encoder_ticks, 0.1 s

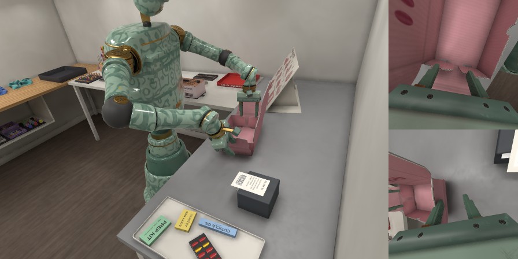R joints 81 59 -102 107 89 -43 58, 482 -214 107, 29 44 -85, 12 -90 -42, 46. L joints 62 29 -72 90 95 -100 -3, 486 110 85, 2 -14 -99, -100 1 -2, 65. Torso joints 345. Base. Camera 691 -936 671, -39 76 -52, 92 38 -13
2964,2718,890,3263,3056,1559,2706,46,2759,2374,1232,3076,3128,911,2011,65,345,0,0,2048

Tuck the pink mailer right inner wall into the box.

2984,2643,886,3344,2841,1422,3021,49,2744,2369,1230,3063,3103,930,2007,58,344,0,0,2049
